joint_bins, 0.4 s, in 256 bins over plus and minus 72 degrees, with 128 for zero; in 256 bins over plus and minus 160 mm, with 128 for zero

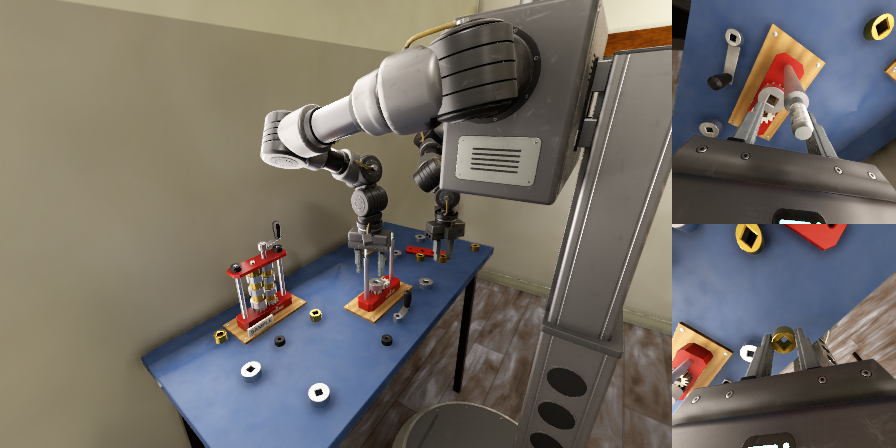R joints 65 21 -123 129 -70 -44 54, 248 -186 72, 0 1 -100, -61 -79 -1, 30. L joints 78 4 -118 108 -66 -20 120, 362 61 101, 0 0 -100, 95 31 0, 54. Torso joints 853. Base. Camera -82 706 553, 61 -70 -37, -76 -64 -5

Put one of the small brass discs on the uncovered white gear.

148 93 128 127 128 150 197 44 133 138 126 118 135 137 103 124 129 128 128 128
